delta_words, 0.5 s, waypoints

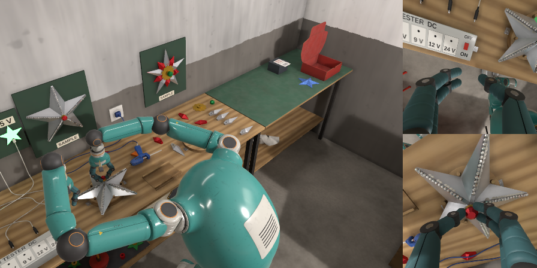R -431 1113 1069, 0 100 0, -92 0 -38, 14, tips 0 -15 145, 12 13 146, -12 18 146. L -490 1015 814, 0 100 0, 55 0 84, 30, tips 0 24 146, 12 -23 147, -12 -23 147. Base. Camera 1223, 1 62 78, 100 -2 0

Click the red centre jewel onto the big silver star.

R right 1 down 8 near 3 tipaway 0 close 14t500523489i500483493m500475489 L right 0 open 1t500500500i500500500m500500500
